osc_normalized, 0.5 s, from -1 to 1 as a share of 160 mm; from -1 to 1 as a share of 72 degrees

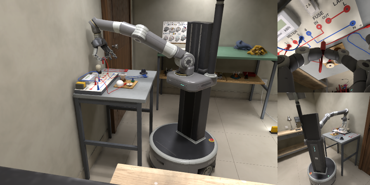R 502 -457 971, -4 19 -98, -99 -11 2, 3, tips 0 -16 159, 30 94 176, 0 11 161, -30 108 170. Base. Camera 1254 1045 1396, -54 -74 -39, -80 60 -1

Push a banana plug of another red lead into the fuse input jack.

[0.077, 0.054, -0.445, 0.001, -0.012, -0.042, 1.00, 0.000, 0.000, 0.000, 0.000, 0.000, 0.000, 0.000, 0.000, 0.000, 0.000, 0.000, 0.000, 0.000, 0.000, 0.000]
